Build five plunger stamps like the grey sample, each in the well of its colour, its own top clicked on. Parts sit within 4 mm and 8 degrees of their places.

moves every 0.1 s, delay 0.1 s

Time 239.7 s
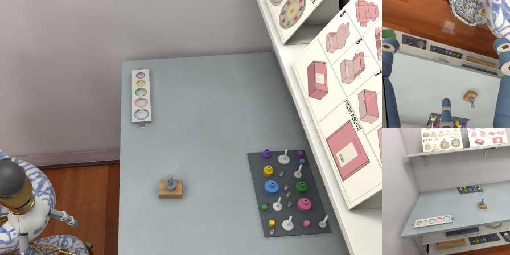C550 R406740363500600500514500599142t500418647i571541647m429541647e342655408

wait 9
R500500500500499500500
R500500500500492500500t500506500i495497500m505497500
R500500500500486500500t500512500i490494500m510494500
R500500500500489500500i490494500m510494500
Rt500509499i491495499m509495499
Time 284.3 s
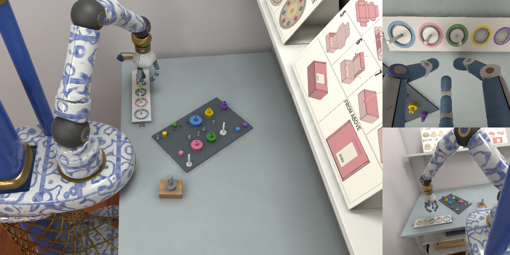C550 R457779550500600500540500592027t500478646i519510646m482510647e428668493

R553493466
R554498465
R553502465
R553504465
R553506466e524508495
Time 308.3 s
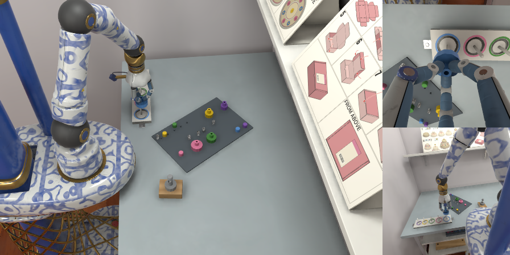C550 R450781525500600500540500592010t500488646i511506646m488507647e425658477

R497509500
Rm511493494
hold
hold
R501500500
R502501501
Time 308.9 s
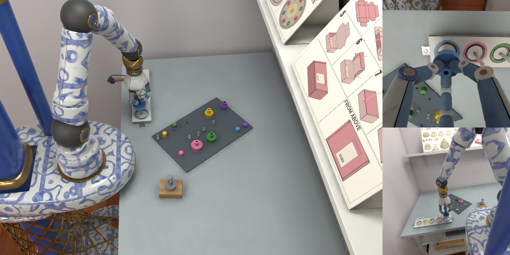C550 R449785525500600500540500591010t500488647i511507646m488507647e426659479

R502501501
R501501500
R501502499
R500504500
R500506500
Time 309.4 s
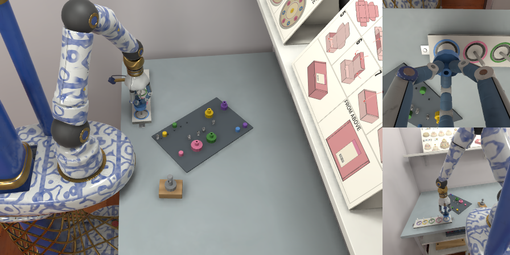C550 R450785525500600500540500592010t500488647i511507646m488507647e426660480

R500506500
R500505500e498502505
R500505500
R500506500
R500506499
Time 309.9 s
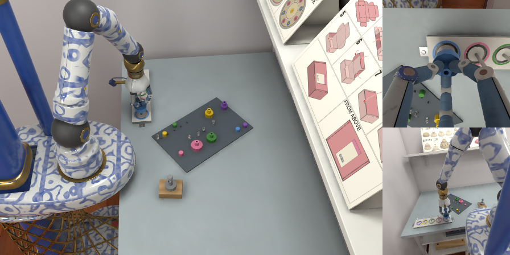C550 R449788525500600500540500592010t500488647i511507646m488507647e426661483

R500505500
R500505500
R500506500
R500506499
R500505499
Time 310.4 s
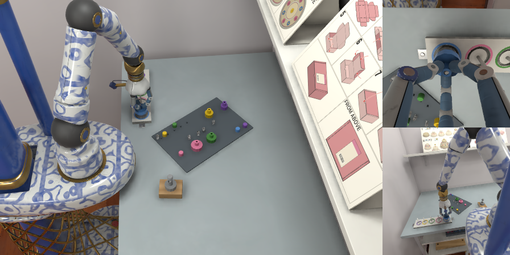C550 R450791525500600500540500592010t500488647i511507646m488507647e428662485

R501505500
R501506500
R500506500
hold
hold
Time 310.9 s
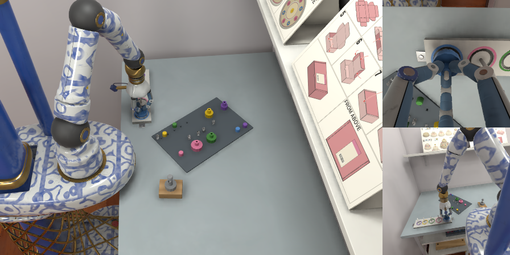C550 R450795525500600500540500592010t500488647i511507646m488507647e429664487

hold
R500500500
R501501500
R501502500
R501502500
R499502500t499508496i493496496m512493493
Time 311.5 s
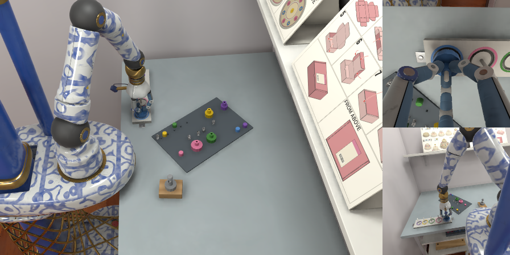C550 R450796525500600500540500592010t500488647i511507646m488507647e429664487

R497501500
R497501499
R500503499
R501504500
R501503500
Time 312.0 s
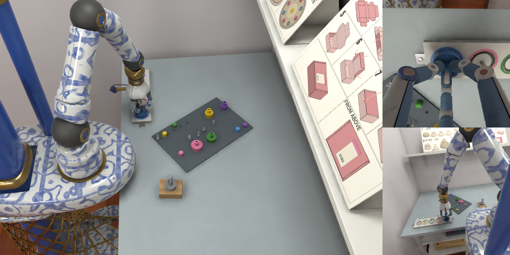C550 R449797525500600500540500592010t500488647i512507646m488507647e429665488

Rt499510495i491496496m514491492
Rt499511494i489496495m515491491
Rt499511495i489495495m515490491
Rt499511495
R500496501t499511495
R500493501
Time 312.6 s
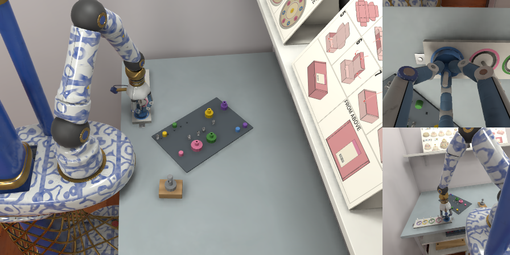C550 R450797525500600500540500592010t500488647i511506646m488507647e430665488

R500494500t499509495i491497495m513492492
Rt499507496i493498497m511493494
Rt499507496
R500500500t499507497i493497497m512492493
Rt499507497
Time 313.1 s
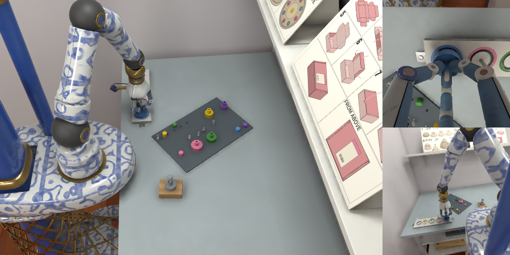C550 R450795525500600500540500592010t500488646i512507646m488507647e429664487

hold
R500500500t499508496
hold
Rt499508496i492497496m513491492
Rt499508496i491497496
Rt499508496i491496496
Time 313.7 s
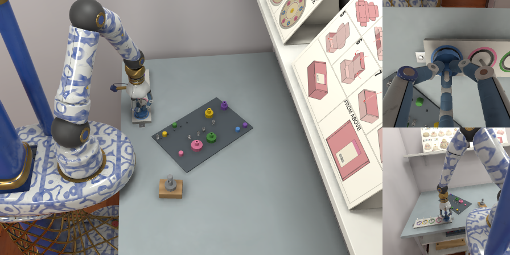C550 R450795525500600500540500592010t500488646i512507646m488507647e429664487

Rt499509496m514491492
R500501499t499509495i490496495
Rt499509495m514490491
R500502499t499509496
R500503499t499509496m513491492
R500502501
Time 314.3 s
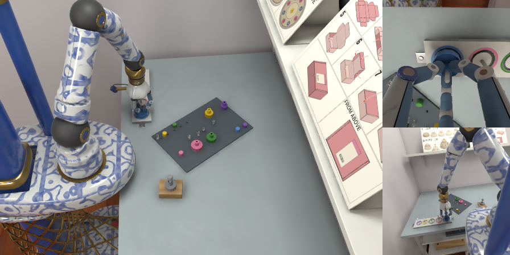C550 R450796525500600500540500592010t500488646i512507646m488507647e429664487

R500501503
R500502502
R500503499
R500504498
hold
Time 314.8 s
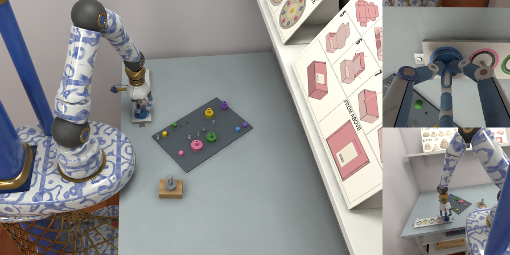C550 R450797525500600500540500592010t500488646i512507646m488507647e430665489

hold
R500499500t499508496m512492493
Rt500503498i496498498m505497497
R500499500t500499500i501500500m499500500
Rt500499500i501501500m499500500
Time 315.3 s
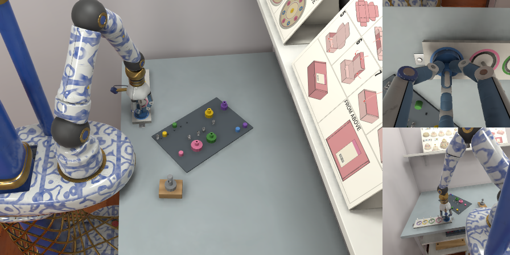C550 R450797525500600500540500592011t500488646i512507646m488508647e430665489

Rt500498500i502501500m499501500
Rt500498500i502501500m499501500
Rt500495500i504502500m496502500
Rt500490500i508505500m492504500
Rt500490500
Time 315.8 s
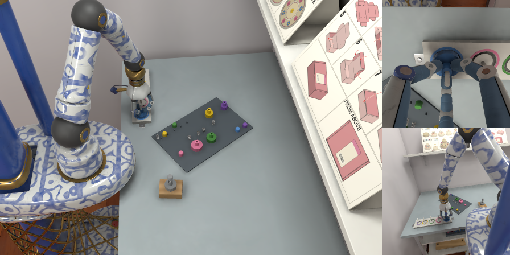C550 R450797525500600500540500592019t500483647i515509646m485509647e430665489

hold
hold
R500494500
R500488500
R500481499
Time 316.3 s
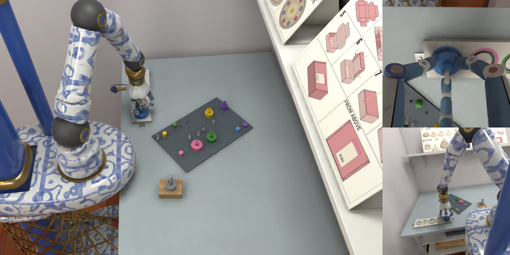C550 R450796525500600500540500592034t500475647i522513646m478512647e429665488

R502476498
R509477493
R518482487
R528489480
R536495474
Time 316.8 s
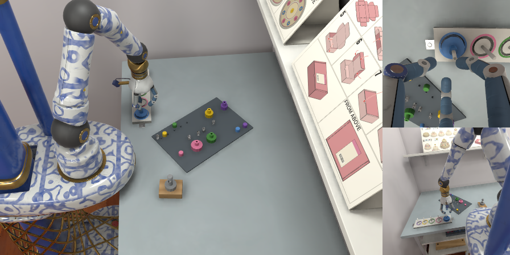C550 R455785521500600500540500592034t500475647i522513646m478513647e428660479

R541500469
R543503468
R543505468
R542506469
R542506469
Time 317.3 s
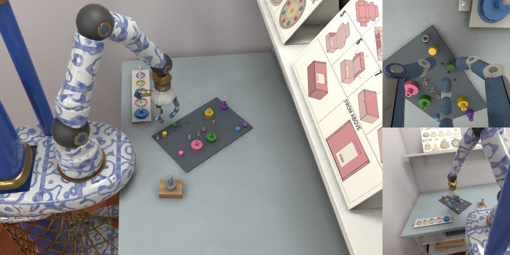C550 R475786507499600500540500592034t500475647i522513646m478513647e437660473

R542506469
R541506470
R538507471e521510495
R532506476
R526505481
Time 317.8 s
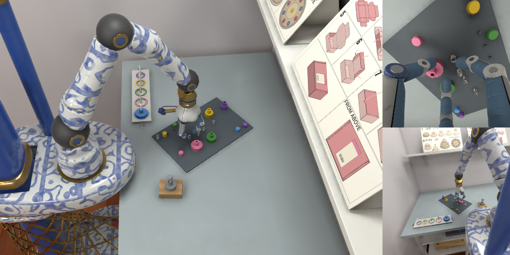C550 R499790490499600500540500592034t500475647i522513646m478513647e450665470

R517505487
R510505493
R504502497
hold
hold
